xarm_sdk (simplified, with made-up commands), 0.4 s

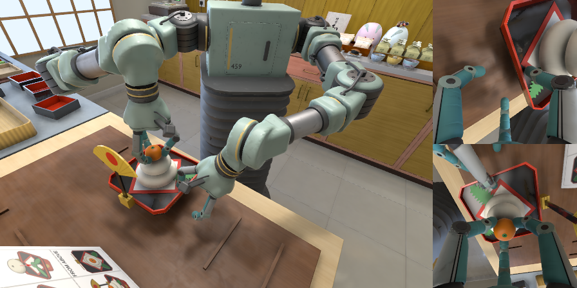R 418 -285 163, 0 0 -100, 11 -99 0, 33, tips 0 -23 145, 19 13 145, -24 12 145. L 477 -184 70, -21 -42 -88, -39 -79 47, 78, tips 0 48 147, 41 -23 147, -41 -24 147. Base. Camera 816 -183 515, -77 10 -63, 8 100 5
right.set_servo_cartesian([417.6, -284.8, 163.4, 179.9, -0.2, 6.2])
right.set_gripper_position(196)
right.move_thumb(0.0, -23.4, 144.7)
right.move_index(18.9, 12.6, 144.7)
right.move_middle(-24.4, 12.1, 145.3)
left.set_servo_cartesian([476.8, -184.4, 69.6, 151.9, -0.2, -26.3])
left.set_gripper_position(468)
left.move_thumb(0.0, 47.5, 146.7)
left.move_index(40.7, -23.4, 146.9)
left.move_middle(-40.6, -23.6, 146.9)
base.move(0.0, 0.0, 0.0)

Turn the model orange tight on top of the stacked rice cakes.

right.set_servo_cartesian([417.1, -284.3, 157.9, 180.1, -0.2, 6.4])
right.set_gripper_position(108)
right.move_thumb(-1.0, 6.9, 127.1)
right.move_index(-19.3, -9.3, 113.7)
right.move_middle(16.6, -8.9, 116.3)
left.set_servo_cartesian([480.7, -188.7, 68.1, 152.1, -0.1, -26.2])
left.set_gripper_position(473)
left.move_thumb(0.0, 48.6, 146.9)
left.move_index(41.0, -23.5, 146.9)
left.move_middle(-41.0, -23.7, 147.0)
base.move(-0.1, 0.1, 0.0)
